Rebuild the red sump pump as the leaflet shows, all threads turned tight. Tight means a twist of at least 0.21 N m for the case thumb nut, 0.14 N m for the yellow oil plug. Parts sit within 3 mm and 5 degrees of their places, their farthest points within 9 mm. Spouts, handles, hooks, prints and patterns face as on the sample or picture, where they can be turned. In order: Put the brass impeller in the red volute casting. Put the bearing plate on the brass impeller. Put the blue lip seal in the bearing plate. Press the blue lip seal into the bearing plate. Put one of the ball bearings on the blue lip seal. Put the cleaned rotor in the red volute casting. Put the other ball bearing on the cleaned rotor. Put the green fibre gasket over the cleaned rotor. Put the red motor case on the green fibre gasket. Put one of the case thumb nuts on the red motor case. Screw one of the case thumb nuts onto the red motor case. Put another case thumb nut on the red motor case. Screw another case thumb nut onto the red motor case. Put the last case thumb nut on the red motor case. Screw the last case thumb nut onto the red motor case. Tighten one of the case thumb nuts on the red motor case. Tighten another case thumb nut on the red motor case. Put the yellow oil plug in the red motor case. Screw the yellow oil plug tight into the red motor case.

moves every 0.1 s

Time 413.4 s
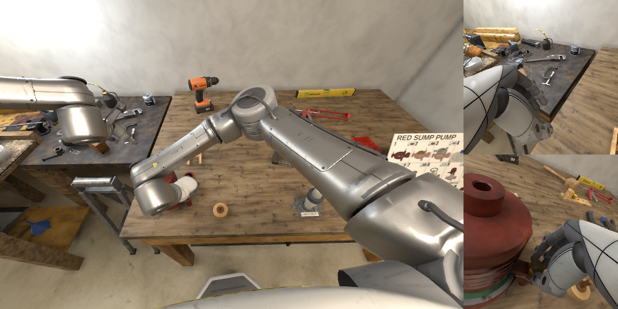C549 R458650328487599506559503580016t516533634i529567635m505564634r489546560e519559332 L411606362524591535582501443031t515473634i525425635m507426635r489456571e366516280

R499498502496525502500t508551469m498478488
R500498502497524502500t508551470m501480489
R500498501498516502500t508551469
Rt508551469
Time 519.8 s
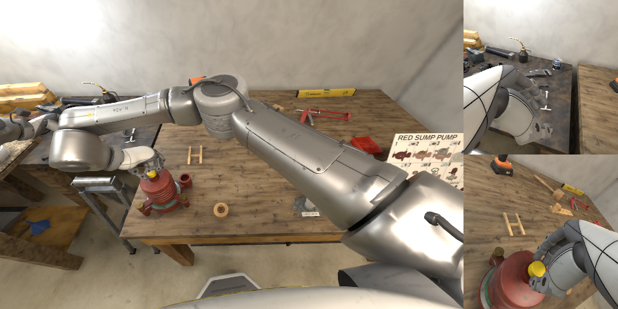C549 R435619333500600500567500574026t515529634i526572635m507571635r489546561e501547322 L356611378555576534553500415031t515473634i525426635m507426635r489456571e350557254

hold
Rm500501500r500499502
R501499499500491500500r500499505e501493501
R501499499500471500500r500498507
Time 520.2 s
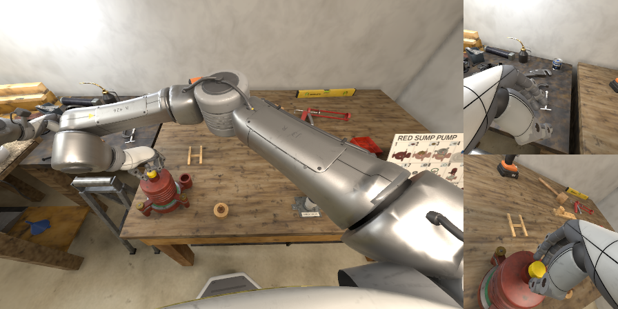C549 R434619333500600500558500582030t515527634i526574635m507573635r490545564e501547322 L356611378555576534553500415031t515473634i525426635m507426635r489456571e351558254

R501499499500454501500r500499506
R503499499500448501500m500501501r500499505
R503498499500447500500r500500503
R502498499500447500500r500500502
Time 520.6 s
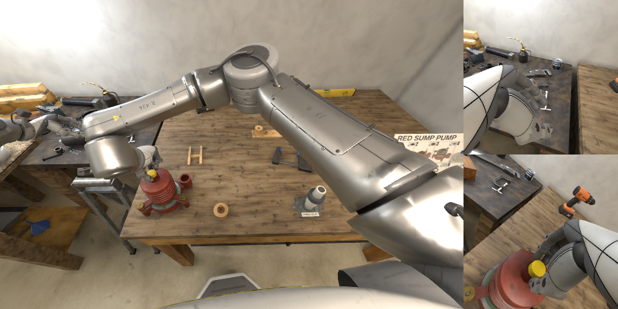C549 R434620333500600500493500600031t515527634i526574635m507574635r490543570e515538330 L356611378555576534553500415031t515473634i525426635m507426635r489456571e350558254

R501499499499447500500
R500499499499447501500
R501498500499449501500
R502499499499453501500e530505510
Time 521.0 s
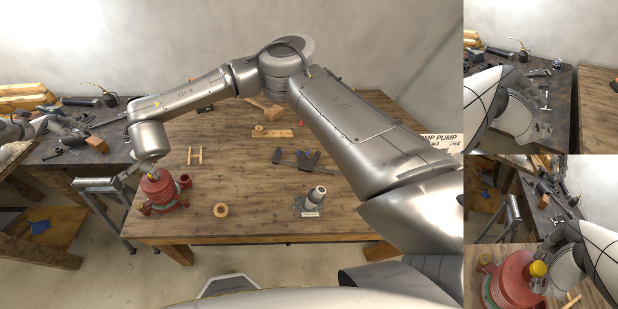C549 R434620333502600500418502558031t515527634i526574635m507574636r490544571e532536337 L356611378555576534553500415031t515473634i525426635m507426635r489456571e350558253

R502499499499458501500e518498505
R500498501499471502500e508497502
R499497502
hold
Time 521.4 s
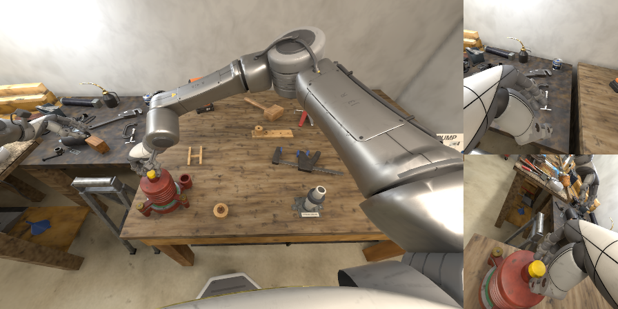C549 R434620333501600500404501527031t515527634i526574635m507574636r490544571e537534338 L356612378555576534553500415031t515473634i525426635m507426635r489456571e350558253

hold
Ri500499500m500499500
Rt501504500i500496500m500495500
Ri500495500m500494500
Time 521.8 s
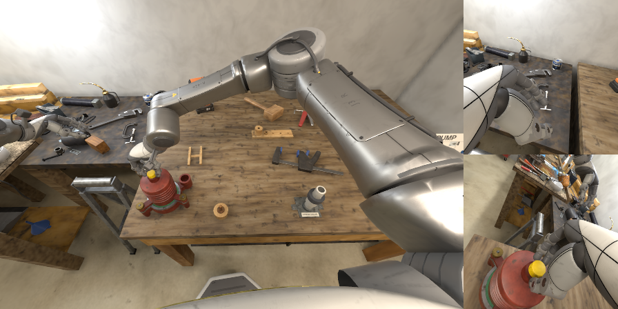C549 R434620333500600500404501528027t515529634i526572635m507572636r490544571e537534338 L356612378555576534553500415031t515473634i525426635m507426635r489456571e350558253

Rt501504500i500495500
Rt500501500i500499500m500499499
Rt500504499i499498499m500497498
Rt501510498i499496499m499495498r500500497
Rt501514496i499494498m499494498
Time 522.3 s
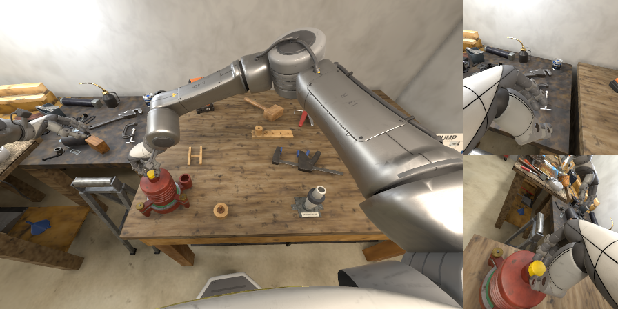C549 R434620333500600500404501528022t515531634i525569635m507568635r490544570e537535338 L356612378555576534553500415031t515473634i525426635m507426635r489456571e350558253

Rt501513496r500500497
Rt501513496i499493498m500494498r500500497e500510501
Rt501513497r500500497e505520503
Rt500513497r500500497e505523503
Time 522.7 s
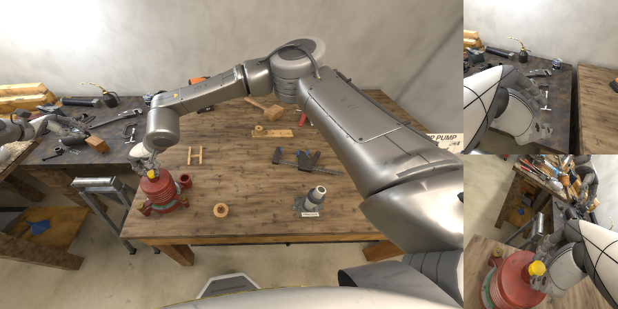C549 R434620333500600500404501528020t516532634i526568635m506567635r490544566e539538339 L356611378555576534553500415031t515473634i525426635m507426635r489456571e350558253

R502499498500513500500t500513496r500501497e500516501
R502499498500531499500t500513496r500501497
R501499498501543500500t500512496r500501497
R501499498501549500500t500512497
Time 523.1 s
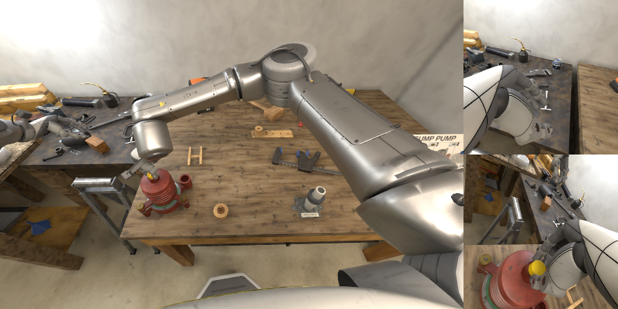C549 R434620333500600499422501562020t516532634i526569635m506568635r490545562e534540338 L356612378555576534553500415031t515473634i525426635m507426635r489456571e350558253

R501499498501553500500t500512497r499501498
R501499499501554499500t500512497
R501499499501554499500t500513496r500502499
R501499498501554499500t500513496e456515477
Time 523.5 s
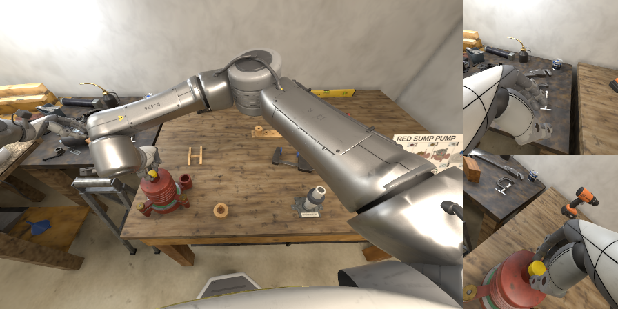C549 R434620333499600499501501600020t515532634i526568635m506567635r489546560e517540332 L356612378555576534553500415031t515473634i525426635m507426635r489456571e350558254

R501499498501554499500t500513496e456513474 Le501505504
R501498499501553499500t500513496
R501498499501545499500t500513496e469520477 Le501503503
R502499499500525499500t500513496
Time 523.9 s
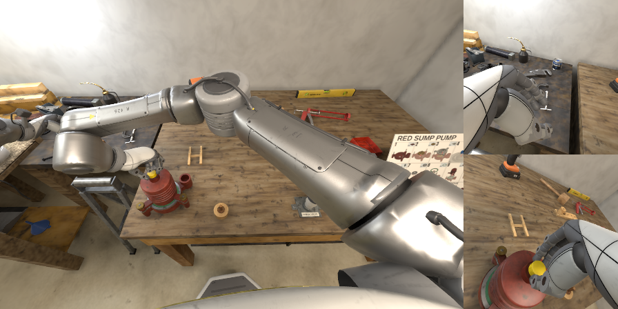C549 R434619333500600499565501576019t516532633i526568635m506567635r489547560e502546322 L356611378555576534553500415031t515473634i525426635m507426635r489456571e351557254

R502499499t499513496
R502499499501501500500t499513496
Rt499513496
Rt499513496
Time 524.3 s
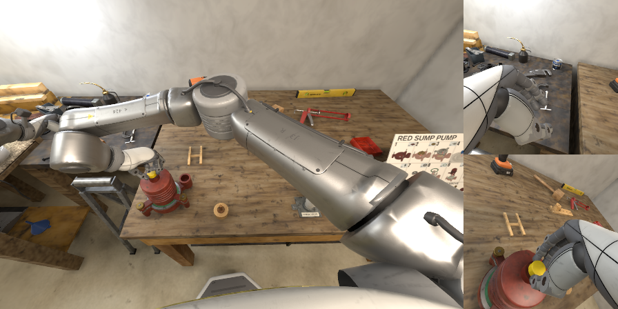C549 R434619333500600500567500575020t516532633i526568635m506567635r489547560e500548321 L356611378555576534553500415031t515473634i525426635m507426635r489456571e351557254

Rt499508498i499496499m500497499
Rt500501500i500499500m500499500
Rt500499500i500501500m500501500
hold
Rt500499500i500501500m500501500
Ri500501500m500501500
Rt500498500i500503500m500503500
Rt500498500m500503500
hold
Ri500502500m500503500r500498505
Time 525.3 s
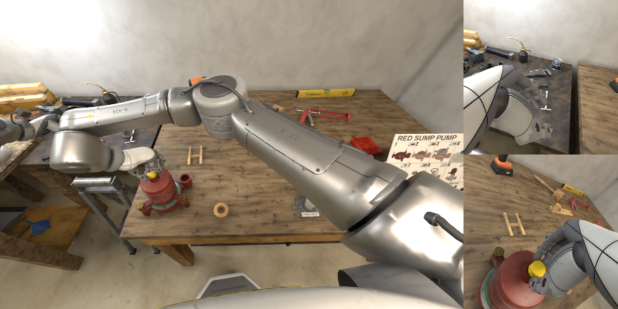C549 R434619333500600500567500575028t515528634i526573635m507572635r489547560e500547321 L356611378555576534553500415031t515473634i525426635m507426635r489456571e350557254

R501498499500491500500r500497507e502494502
R501499499500471501500r500497507e512481510 Le501504505
R502499499500454501500r500499506
R503499499500448500500
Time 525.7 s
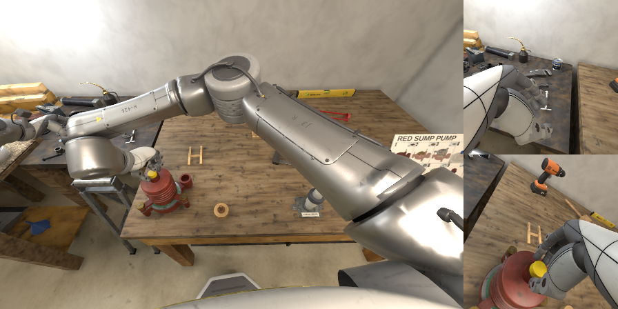C549 R434620333500600500523500597030t515528634i526574635m507574635r489544569e507541326 L356612378555576534553500415031t515473634i525426635m507426635r489456571e351557254

R503498499500447500500r500500503
R502498499499447500500
R501499499499447500500
R501499499499446501500
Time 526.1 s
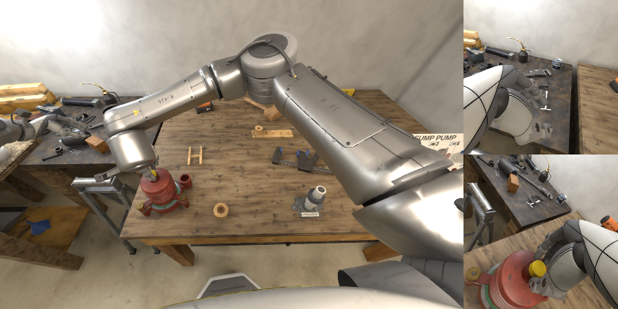C549 R434620333501600500446501584030t515528634i526574635m507574635r489544571e523535334 L356611378555576534553500415031t515473634i525426635m507426635r489456571e350557254

R501499499499448501500
R502499500499453501500
R502499500499458501500e521501506
R500498500500472502500e509497502
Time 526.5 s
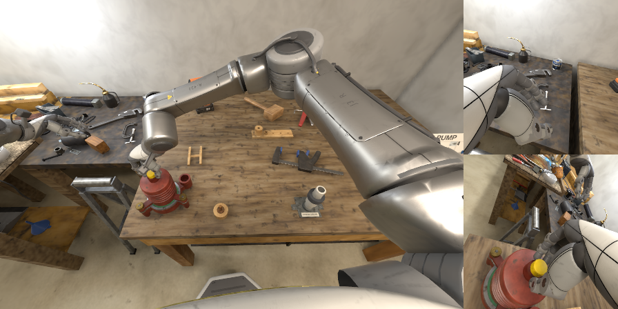C549 R434620333502600500405501532030t515528634i526574635m507574635r489544571e536535338 L356611378555576534553500415031t515473634i525426635m507426635r489456571e350557253

R499497501500489502500
hold
hold
hold
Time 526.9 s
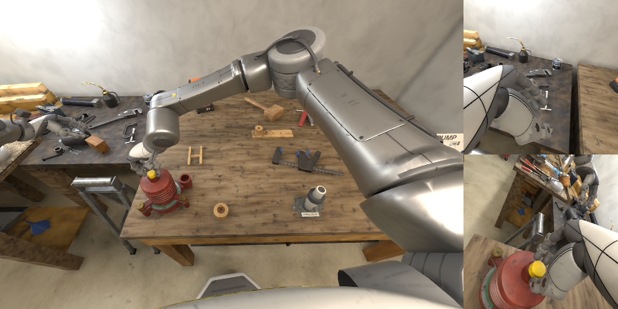C549 R434620333501600500404501527030t515528634i526574635m507574635r489544571e537534338 L356611378555576534553500415031t515473634i525426635m507426635r489456571e350557253

Rt500503500i500496500m500496500
Rt501504500
Ri500495500m500495500
Rt500503500
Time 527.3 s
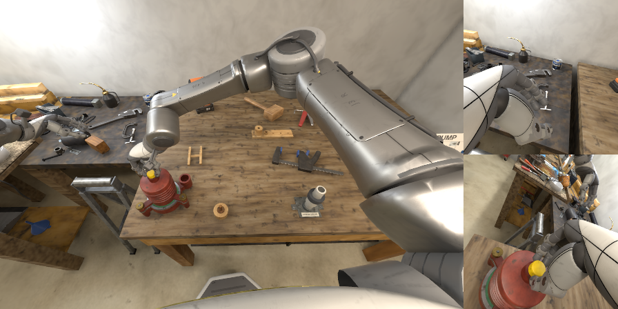C549 R434620333501600500404501527023t515530634i526570635m506570635r489544571e537534338 L356611378555576534553500415031t515473634i525426635m507426635r489456571e350557253

Rt500502500i500499500m500499500
Rt500507498i499497499m500498499r500500498
Rt501512496i499495498m500495497r500500497
Rt501513496r500500497
Rt501513497i499493498m500494498r500500497e503513502
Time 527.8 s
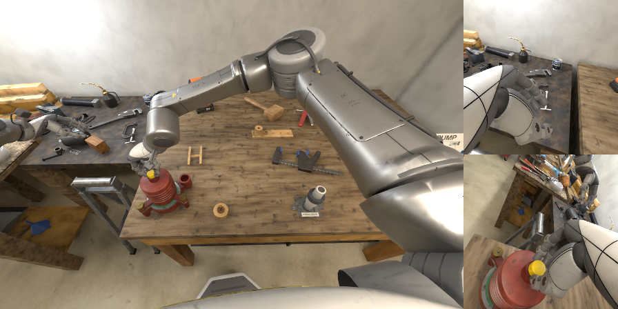C549 R434620333501600500404501527020t516532633i526569635m507568634r489544568e537534338 L356611378555576534553500415031t515473634i525426635m507426635r489456571e350557253

Rt501512497m500495499r500500497e507525504
Rt501513497r500500497e507533504
Rt501513497r500500497e507534502 Le501504504
R502499498500511500500t501513497r500501497e500520500 Le501505504
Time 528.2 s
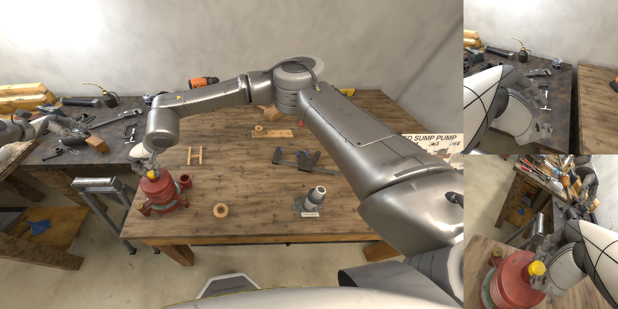C549 R434620333501600500404501529020t516532634i526569635m507568635r489544564e541546340 L356611378555577534553500415031t515473634i525426635m507426635r489456571e350557253

R502500498500530500500t501513496r500501497
R501500498500543500500t500512497r500501497
R501499498501549500500t500512497r500501498
R501499498501552499500t500512497
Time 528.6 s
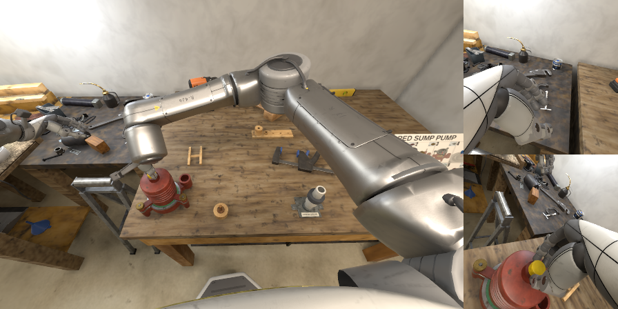C549 R434620333500600499442501581020t516532634i526569635m507568635r489545561e532544338 L356611378555576534553500415031t515473634i525426635m507426635r489456571e350558253

R501499499501553499500t500512497r499502499e453506484
R501499499501554499500t500512497
R501499499501554499500t500513496
R501500499501554499500t500513496e452500473
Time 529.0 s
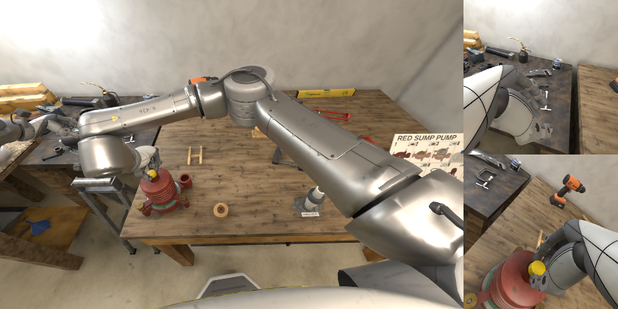C549 R434619333500600498508502600020t516532634i525568635m507568635r489547560e514547330 L356611378555576534553500415031t515473634i525426635m507426635r489456571e350557254

R501499499501554499500t500513496
R501499499501547499500t500513496
R502499499501527499500t500513496
Rt500512497
